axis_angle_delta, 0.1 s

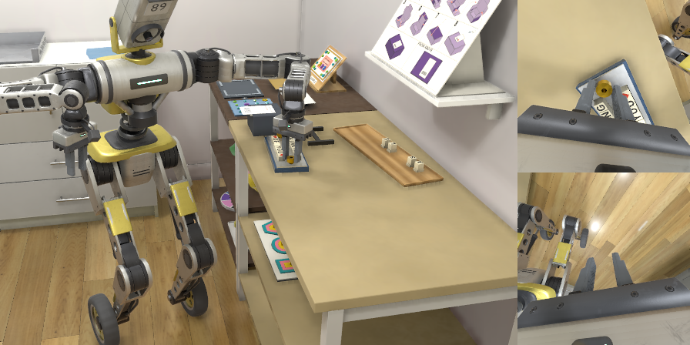R 270 -282 103, -12 -6 -99, 47 -88 0, 30. L 397 322 44, -1 0 -100, -93 -37 1, 30. Base. Camera 1723 -636 792, -76 48 -44, 53 85 1

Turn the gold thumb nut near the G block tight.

right position: 0.0 0.0 0.0
left position: 0.0 0.0 -0.2; rotation: 0.01 0.02 1.00 1.7
base: 0.0 0.0 0.0
